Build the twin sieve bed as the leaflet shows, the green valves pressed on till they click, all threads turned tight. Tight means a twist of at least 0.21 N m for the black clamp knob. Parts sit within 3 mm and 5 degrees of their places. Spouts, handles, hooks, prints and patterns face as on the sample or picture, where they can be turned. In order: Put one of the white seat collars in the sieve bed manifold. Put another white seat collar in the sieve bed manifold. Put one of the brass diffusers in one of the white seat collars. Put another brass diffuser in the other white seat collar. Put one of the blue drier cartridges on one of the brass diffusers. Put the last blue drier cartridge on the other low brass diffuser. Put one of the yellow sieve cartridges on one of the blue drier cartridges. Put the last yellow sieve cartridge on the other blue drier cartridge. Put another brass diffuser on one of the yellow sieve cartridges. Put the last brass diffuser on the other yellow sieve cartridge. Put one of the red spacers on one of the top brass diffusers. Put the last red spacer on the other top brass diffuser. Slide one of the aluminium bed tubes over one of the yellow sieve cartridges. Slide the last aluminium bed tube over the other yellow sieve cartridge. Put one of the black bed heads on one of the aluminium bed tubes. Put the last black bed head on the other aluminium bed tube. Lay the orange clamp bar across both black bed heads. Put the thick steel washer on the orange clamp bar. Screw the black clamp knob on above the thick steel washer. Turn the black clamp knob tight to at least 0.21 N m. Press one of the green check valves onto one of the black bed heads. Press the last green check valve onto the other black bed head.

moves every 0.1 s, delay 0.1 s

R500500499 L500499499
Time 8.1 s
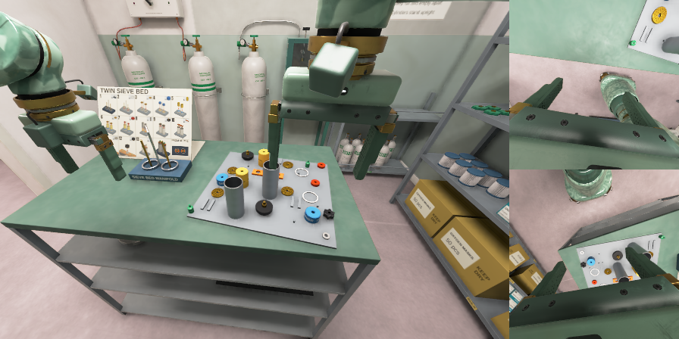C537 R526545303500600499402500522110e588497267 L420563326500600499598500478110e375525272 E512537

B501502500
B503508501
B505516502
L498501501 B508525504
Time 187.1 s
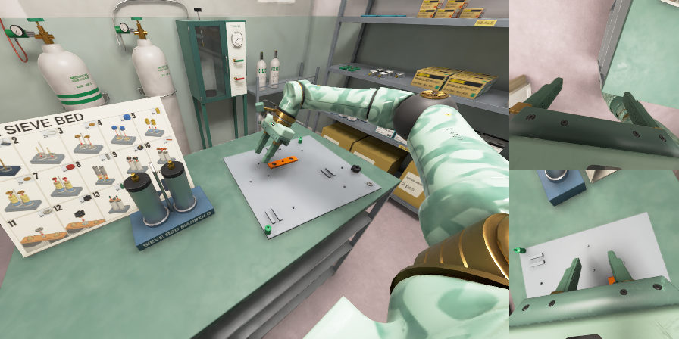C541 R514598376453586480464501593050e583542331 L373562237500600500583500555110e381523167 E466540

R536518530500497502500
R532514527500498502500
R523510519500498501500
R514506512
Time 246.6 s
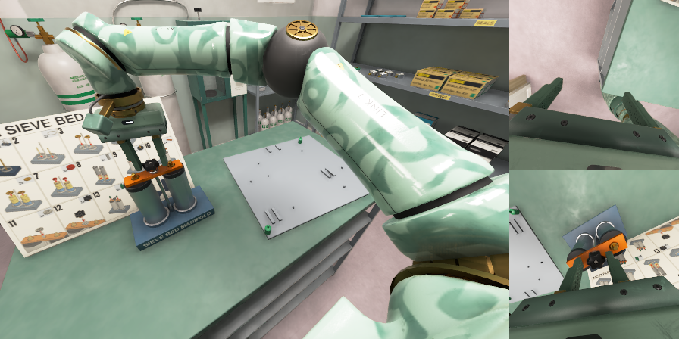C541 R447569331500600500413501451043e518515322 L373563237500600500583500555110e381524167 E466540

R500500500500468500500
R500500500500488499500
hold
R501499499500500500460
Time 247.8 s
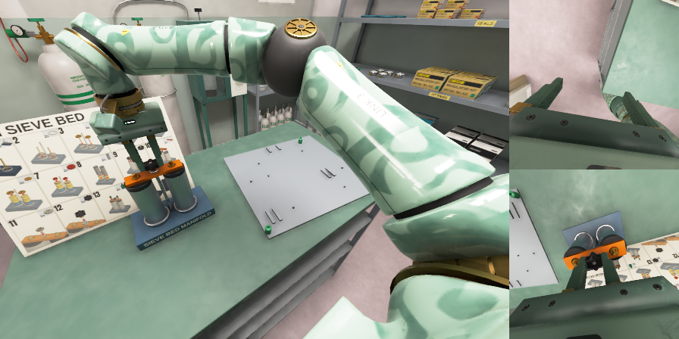C541 R446569330501600500405501469027e518516322 L373563237501600500583500555110e381524168 E466540

R503499502500554500500
R503499502500554500500
R503499502500555500500
R504499502500555500500
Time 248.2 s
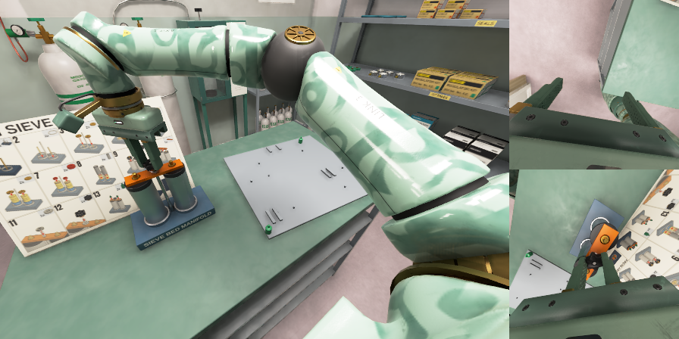C541 R446569330501600500410501544027e518517323 L373562237501600500583500555110e381524167 E466540

R504499502500555500500
R505499502501554500500
R505499501501554500500
R505499501500555499500
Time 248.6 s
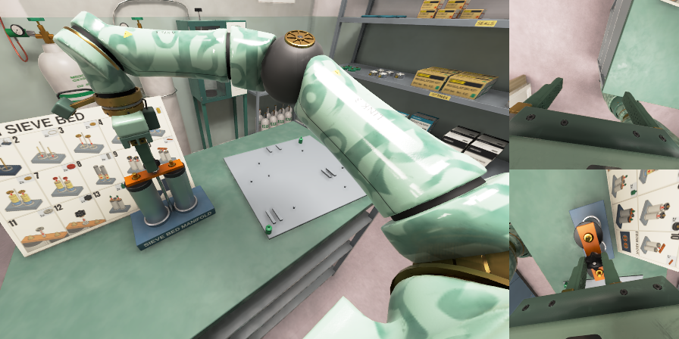C541 R446569330500600500465500594027e518518323 L374563237501600500583500555110e381524167 E466540

R505500501500555499500
R505500500500555499500e502508503
R506499500500555499500
R506500500500550499500
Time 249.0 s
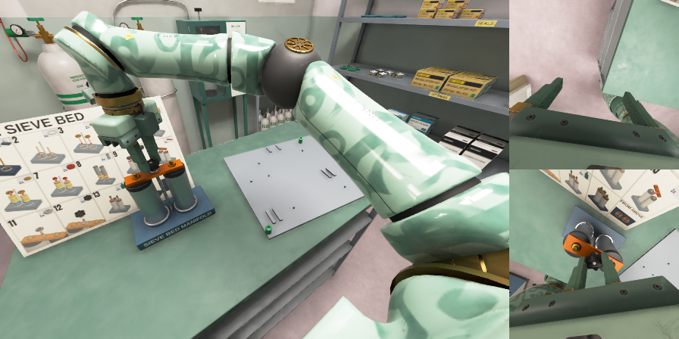C541 R446569331500600500541500591027e518521324 L374562237501600500583500555110e381524167 E466540

R505500500500531499500
hold
hold
R505500499500505499500
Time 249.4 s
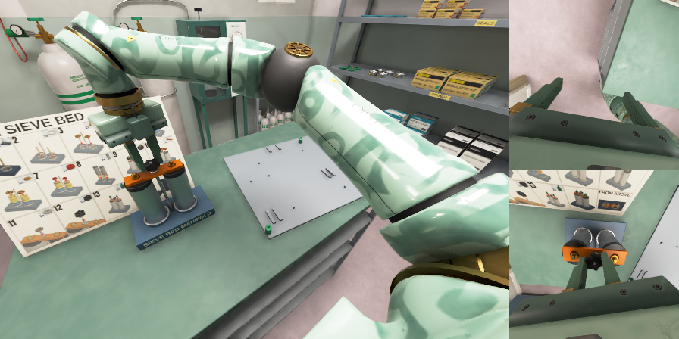C541 R446569331500600500563500578027e518522324 L373562237501600500583500555110e381524167 E466540

R505500499499524499500
R505500499499545499500
R505500499499556499500
R505500499499559499500
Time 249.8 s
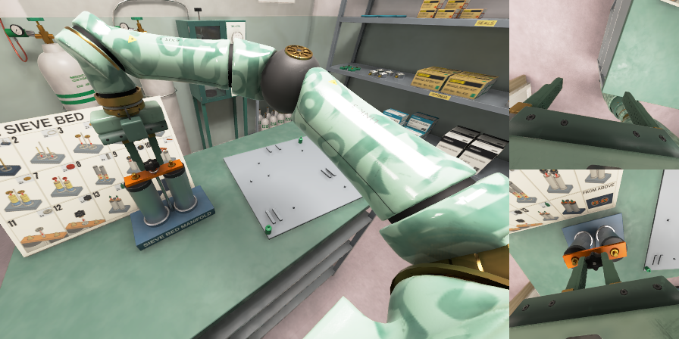C541 R446569331500600501593500536027e518523324 L373562237501600499583500555110e381524167 E466540

R504500498499559499500
R504500498499559499500
R504499498499559499500e499511502
R503499498499555499500e498510501
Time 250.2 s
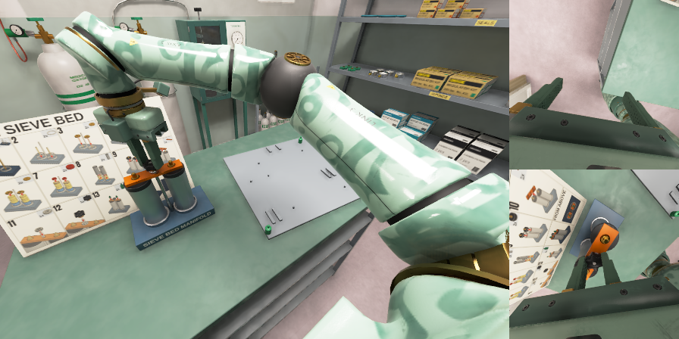C541 R446569331500600501589500455027e517526325 L373562237501600500583500555110e381524167 E466540

R503499498499536499500
hold
hold
hold
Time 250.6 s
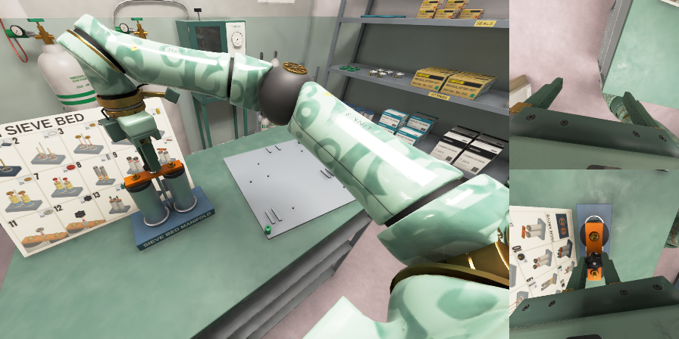C541 R446570331501600500572500430027e517528325 L373563237501600499583500555110e381524167 E466540

R502499498499519500500
R502499498499537500500
R502499498499545500500
R502499498499546500500
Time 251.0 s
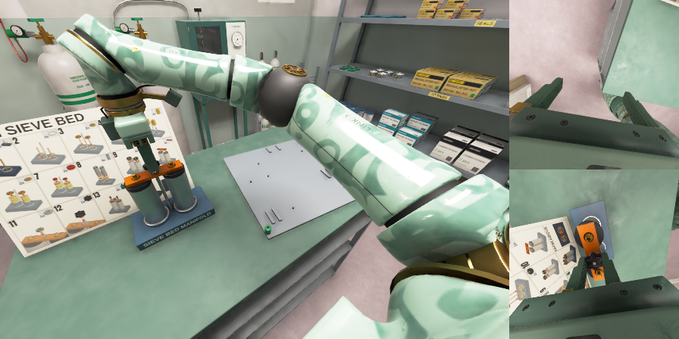C541 R446570331501600500539500408027e516529325 L373563237501600500583500555110e381524167 E466540

R502499499499546500500
R502499499499543500500
R502499499499528500500
R501499499499512500500
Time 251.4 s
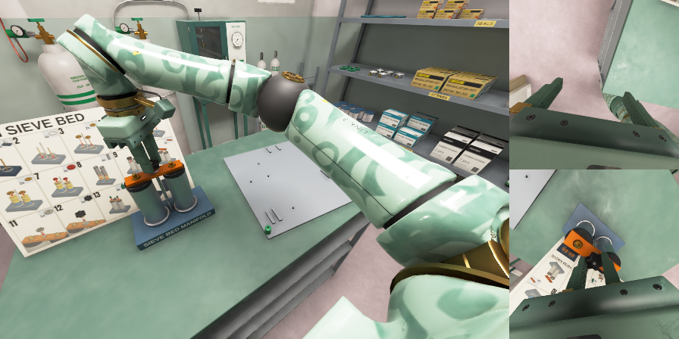C541 R446570331501600500486500401027e516532326 L373563237501600500583500555110e381524167 E466540

hold
hold
R502499500500502500517
hold
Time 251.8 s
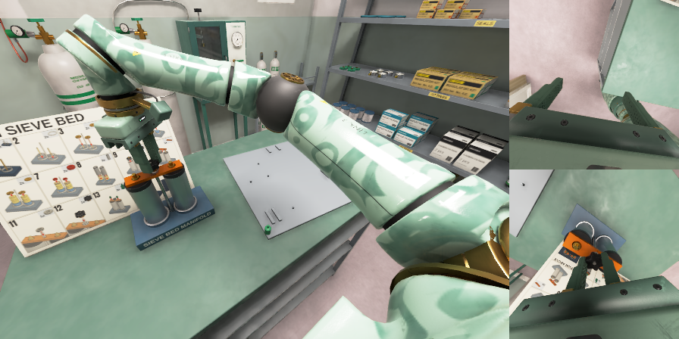C541 R446570331501600500484501401041e516532326 L373563237501600500583500555110e381524167 E466540

hold
R500500499499500500500
R500499499
R500493500
